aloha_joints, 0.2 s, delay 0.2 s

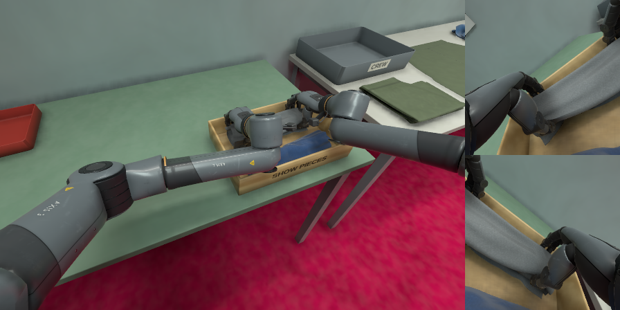R joints 63 66 -83 89 36 -14 57, 730 -219 57, 31 14 -94, 87 36 34, 59, tips 16 10 123, 27 86 125, 6 85 125, -15 79 121. L joints 59 18 -71 83 6 -93 98, 652 -28 58, 31 12 -94, -87 -37 -33, 59, tips 16 -7 124, 27 -83 124, 6 -83 125, -15 -76 121. Torso joints 582. Base. Head 0 49. Camera 129 0 535, 66 0 -75, 0 -100 0
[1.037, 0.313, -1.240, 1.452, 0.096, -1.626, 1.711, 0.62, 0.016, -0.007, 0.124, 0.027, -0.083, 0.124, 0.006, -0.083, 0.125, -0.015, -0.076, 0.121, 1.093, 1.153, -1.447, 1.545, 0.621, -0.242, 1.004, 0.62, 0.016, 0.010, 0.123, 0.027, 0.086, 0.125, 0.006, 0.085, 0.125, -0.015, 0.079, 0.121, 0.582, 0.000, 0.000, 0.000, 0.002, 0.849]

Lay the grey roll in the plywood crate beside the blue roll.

[1.026, 0.309, -1.214, 1.459, 0.134, -1.625, 1.694, 0.46, 0.018, -0.022, 0.123, 0.026, -0.076, 0.124, 0.006, -0.078, 0.124, -0.015, -0.076, 0.121, 1.193, 1.159, -1.561, 1.556, 0.755, -0.259, 0.950, 0.46, 0.018, 0.022, 0.123, 0.027, 0.078, 0.125, 0.006, 0.080, 0.124, -0.016, 0.079, 0.121, 0.582, 0.000, 0.000, 0.000, 0.003, 0.848]
